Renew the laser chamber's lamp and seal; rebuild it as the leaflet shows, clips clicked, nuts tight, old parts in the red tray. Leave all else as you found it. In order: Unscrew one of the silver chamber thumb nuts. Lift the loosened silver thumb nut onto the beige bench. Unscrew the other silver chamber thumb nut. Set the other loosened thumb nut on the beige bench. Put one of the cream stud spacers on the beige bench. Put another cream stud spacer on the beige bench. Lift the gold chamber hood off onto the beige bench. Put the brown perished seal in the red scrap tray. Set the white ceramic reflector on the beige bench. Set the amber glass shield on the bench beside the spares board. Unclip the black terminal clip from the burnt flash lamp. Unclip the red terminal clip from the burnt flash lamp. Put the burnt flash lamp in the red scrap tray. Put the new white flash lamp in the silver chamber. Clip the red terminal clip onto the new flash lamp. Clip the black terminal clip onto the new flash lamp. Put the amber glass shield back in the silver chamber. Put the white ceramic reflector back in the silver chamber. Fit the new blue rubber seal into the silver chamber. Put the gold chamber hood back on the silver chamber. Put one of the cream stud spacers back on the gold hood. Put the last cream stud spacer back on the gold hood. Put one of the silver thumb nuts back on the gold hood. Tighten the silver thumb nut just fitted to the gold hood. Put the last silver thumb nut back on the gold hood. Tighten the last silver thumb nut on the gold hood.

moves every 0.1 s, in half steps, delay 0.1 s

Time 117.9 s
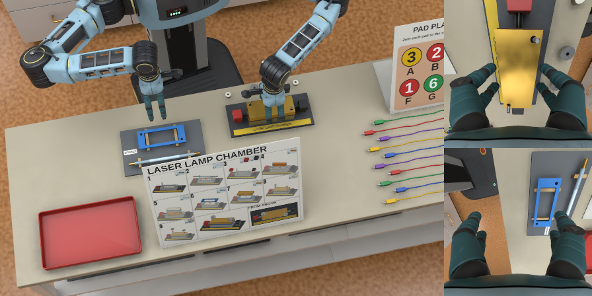C567 R441922471500600500516500401112t519434631i519566631m481566631r481434631e367886476 L527940470500600500483500599067t518542631i519458631m481459631r481541631e571889533

Lt500497500i500503500m500504500r500497500
Lt500495500i500505500m500501500r500495500
Li500508499m500508499r500492499
Lt500489498i500518497m500518497r500482497
Lt500484496i500527493m500527493r500474493
Lt500484496
hold
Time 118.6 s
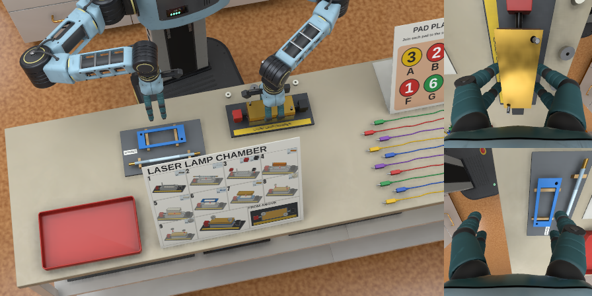C567 R441922471500600500516500401112t519434631i519566631m481566631r481434631e367886476 L527940470500600500483500599050t518533631i519467631m481467631r481533631e571889533

hold
L500486502
L500466502
L500438502
L498408502
L511402506e497456505
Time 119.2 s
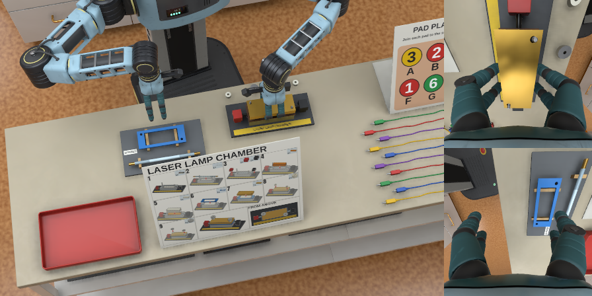C567 R441922471500600500516500401112t519434631i519566631m481566631r481434631e367886476 L527936470500600500483500599050t518533630i519467631m481467631r481533631e571887533

L531414517
L562446535
L593476552
L615498562
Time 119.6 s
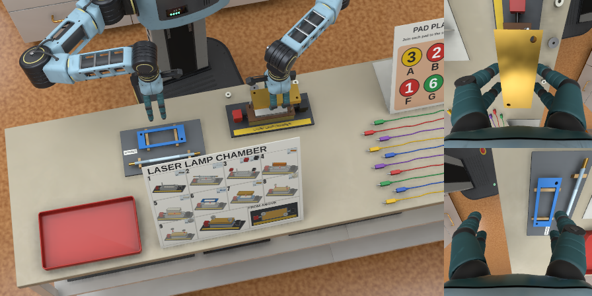C567 R441922471500600500516500401112t519434631i519566631m481566631r481434631e367886476 L533922473500600500483500599050t518533630i519467631m481467631r481533631e574881539

L629512568
L631518570
L631520570
L629524568
